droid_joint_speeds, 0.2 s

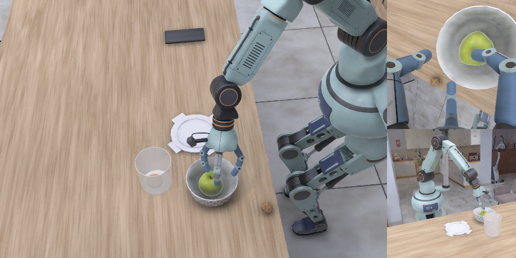R joints -29 28 100 28 29 112, 445 347 875, 10 40 -91, -26 -87 -41, 69, tips 0 -42 146, 37 21 146, -37 21 146. Torso joints 212. Camera 538 1136 2040, -2 -64 -77, -100 8 -4

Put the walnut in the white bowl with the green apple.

[-0.02, -0.30, 0.75, 1.90, -0.22, -2.10, 0.58, 0.000, 0.016, -0.002, -0.019, -0.009, -0.002, 0.019, -0.009, -0.002, 0.000]
